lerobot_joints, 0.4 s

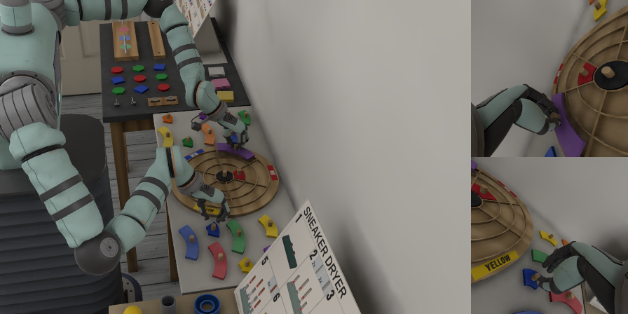R joints 23 41 -42 119 41 -106 104, 426 -200 50, 0 0 -100, 96 -26 0, 18, tips 13 24 104, 20 55 105, 5 55 105. L joints 90 35 -115 90 46 -51 103, 546 92 49, 9 16 -98, -93 37 -3, 5, tips 13 -29 104, 20 -48 105, 6 -46 106. Torso joints 282. Base. Camera 244 -1246 1051, 17 78 -61, 98 -20 3
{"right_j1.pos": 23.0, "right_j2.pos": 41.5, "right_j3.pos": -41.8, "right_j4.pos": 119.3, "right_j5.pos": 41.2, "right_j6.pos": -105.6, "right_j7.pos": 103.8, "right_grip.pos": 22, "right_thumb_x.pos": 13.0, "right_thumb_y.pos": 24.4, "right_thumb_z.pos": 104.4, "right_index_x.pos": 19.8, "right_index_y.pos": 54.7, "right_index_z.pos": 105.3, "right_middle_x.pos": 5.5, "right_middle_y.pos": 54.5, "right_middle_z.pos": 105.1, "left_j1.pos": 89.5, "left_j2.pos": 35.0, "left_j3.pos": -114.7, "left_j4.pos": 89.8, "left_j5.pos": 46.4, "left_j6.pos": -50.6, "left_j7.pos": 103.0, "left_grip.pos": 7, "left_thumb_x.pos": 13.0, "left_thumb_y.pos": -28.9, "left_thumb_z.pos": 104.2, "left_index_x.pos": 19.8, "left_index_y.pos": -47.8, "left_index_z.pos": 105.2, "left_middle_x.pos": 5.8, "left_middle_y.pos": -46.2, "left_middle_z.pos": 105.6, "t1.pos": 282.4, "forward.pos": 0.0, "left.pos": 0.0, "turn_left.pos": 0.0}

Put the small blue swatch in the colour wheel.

{"right_j1.pos": 22.6, "right_j2.pos": 41.4, "right_j3.pos": -42.8, "right_j4.pos": 117.9, "right_j5.pos": 39.3, "right_j6.pos": -103.2, "right_j7.pos": 103.2, "right_grip.pos": 22, "right_thumb_x.pos": 13.2, "right_thumb_y.pos": 24.6, "right_thumb_z.pos": 104.4, "right_index_x.pos": 19.9, "right_index_y.pos": 54.4, "right_index_z.pos": 105.4, "right_middle_x.pos": 5.5, "right_middle_y.pos": 53.7, "right_middle_z.pos": 105.0, "left_j1.pos": 86.0, "left_j2.pos": 35.0, "left_j3.pos": -112.6, "left_j4.pos": 90.0, "left_j5.pos": 39.8, "left_j6.pos": -55.0, "left_j7.pos": 109.3, "left_grip.pos": 0, "left_thumb_x.pos": 13.4, "left_thumb_y.pos": -34.0, "left_thumb_z.pos": 102.9, "left_index_x.pos": 19.2, "left_index_y.pos": -45.4, "left_index_z.pos": 104.8, "left_middle_x.pos": 5.6, "left_middle_y.pos": -45.0, "left_middle_z.pos": 105.1, "t1.pos": 282.4, "forward.pos": 0.0, "left.pos": 0.1, "turn_left.pos": 0.0}
